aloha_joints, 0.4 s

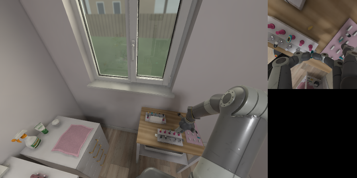R joints 17 35 9 115 -21 34 46, 542 -77 93, 2 -2 -100, 61 -79 2, 4, tips 0 -17 157, 30 101 173, 0 10 161, -30 101 173. Torso joints 769. Base. Camera 20 187 891, 74 28 -62, 35 -94 0
[0.288, 0.611, 0.162, 2.012, -0.368, 0.599, 0.795, 0.03, 0.000, -0.017, 0.157, 0.030, 0.101, 0.173, 0.000, 0.010, 0.161, -0.030, 0.101, 0.173, 0.769, 0.000, 0.000, 0.000]

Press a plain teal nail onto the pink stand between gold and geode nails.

[0.290, 0.625, 0.167, 2.023, -0.375, 0.576, 0.774, 0.00, 0.000, -0.016, 0.156, 0.030, 0.101, 0.174, 0.000, 0.004, 0.157, -0.030, 0.100, 0.173, 0.769, 0.000, 0.000, 0.000]
